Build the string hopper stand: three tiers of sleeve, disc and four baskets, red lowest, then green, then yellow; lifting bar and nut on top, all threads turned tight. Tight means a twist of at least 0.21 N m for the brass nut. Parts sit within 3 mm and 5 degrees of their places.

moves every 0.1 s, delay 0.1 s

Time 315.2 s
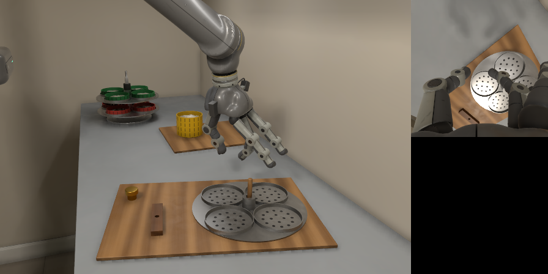C519 R518584457512598516580500440039t500468676i530624657m500530678r470624657e425463456

R523508452503503497500
R516511452503503497500
R507513455503503497500
R498512466502503497500
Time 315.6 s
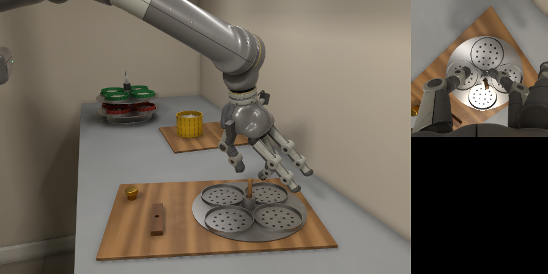C519 R526588436515597520578501437039t500468676i530624657m500530678r470624657e427482447

R493508479500503498500
R494504491
hold
R500500501500501500500
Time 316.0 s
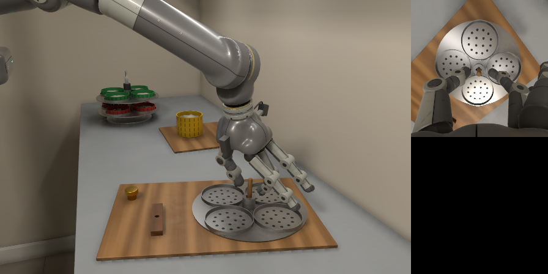C519 R524591427518596521576500435039t500468676i530624657m500530678r470624657e425486441

hold
hold
R500500500
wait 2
R499508500500499500500
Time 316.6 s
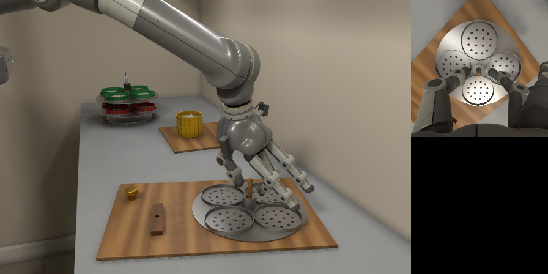C519 R524591427518596521575500434039t500468676i530624657m500530678r470624657e425486441

R499517499
R500519500
R501515500
R500508500
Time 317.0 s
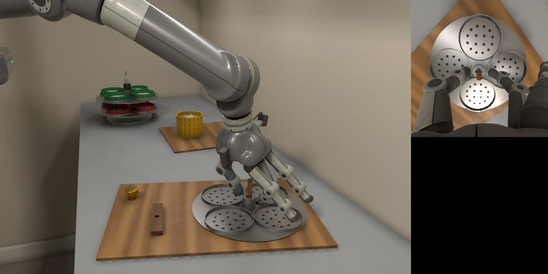C519 R524598427518596521576500435039t500468676i530624657m500530678r470624657e426491442

hold
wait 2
R500500500t500504500m500495500
R500501500t500505500m500494500
hold
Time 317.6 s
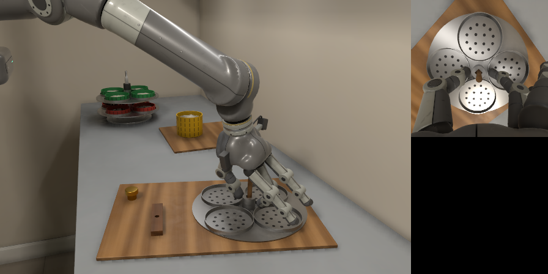C519 R524599427518596521576500435038t500468676i530624657m500529678r470624657e426492442

Rt500505500m500494500
Rt500499500m500494500
Rt500502499m500496498
Rt500508497i500495504m500488495r500497503
Rt500513496i500493506m500481492r500494505
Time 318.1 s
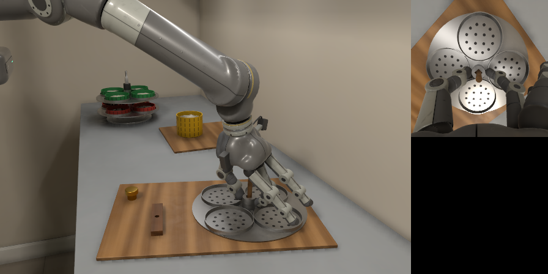C519 R524599427518596521576500435030t500471676i530624657m500524679r470624657e426493442

Rt500514496i500492506m500479492r500493506
Ri500492506r500492506
Ri500492506r500492506
R500498500i500492505m500478492r500492506
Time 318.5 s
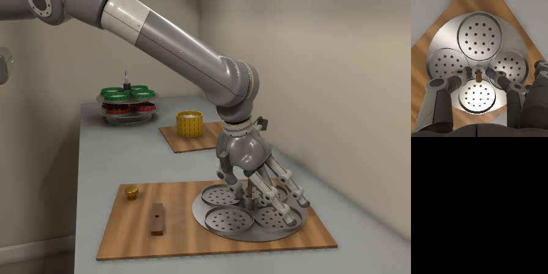C519 R524599427518596520576500435028t500473676i530616663m500524678r470617663e426492442

R500489500i500492505r500492505
R500478500i500492505r500492505
R499471500t500514496i500492505r500492505
R499468500i500492504r500492505
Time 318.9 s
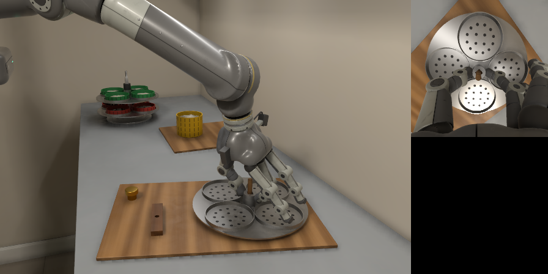C519 R525595427518596520576500435024t500474675i530607670m500521678r470608669e426489442

R500468500i500491504r500492504
R499470501
R495474508501499500500i500496502r500495502
R490476517
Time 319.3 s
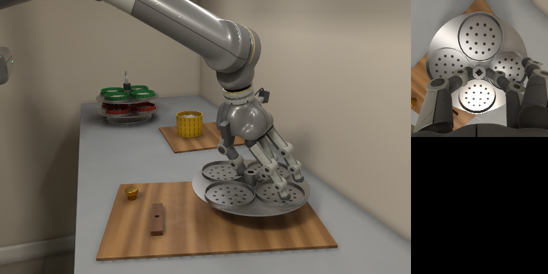C519 R524582427518596521576500435024t500474676i530597675m500522678r470598675e424479442

R483481530500498500500
R477485540e486456506
R474488546500498501500
R473489546500497501500
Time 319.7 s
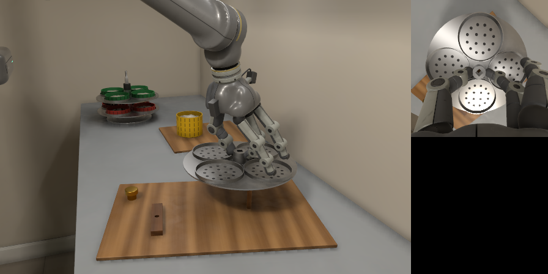C519 R518574440518596521577499436024t500474676i530595676m500522678r470596675e419462444

R474489546501497500500
R474489546501498500500
R474489546500498501500
R474489546500497501500
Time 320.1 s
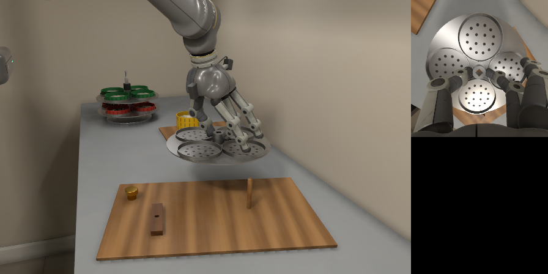C519 R506570460518596522579499439024t500474676i530595676m500522678r470596676e413446450

R474489546500497501500
R474489546501497501500
R474488546
R474488546500498500500e488481518
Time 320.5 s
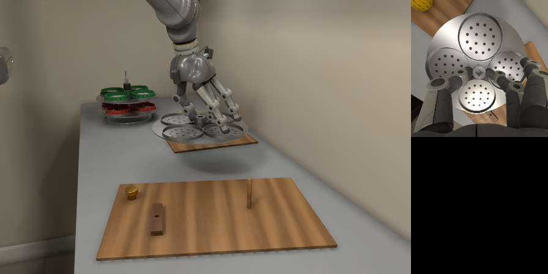C519 R495566481516596522582500442024t500474676i530595676m500522678r470596676e408435459

R474489546500497500500
R473489545500497501500
R474488546501497501500
R474488546501497500500
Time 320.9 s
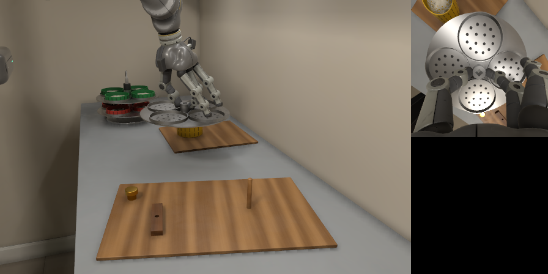C519 R483561501516596523583499445024t500474676i530595676m500522678r470596676e403427469

R474489545500497500500
R474489545500498501500
R474489546500498501500
R474489545500497500500
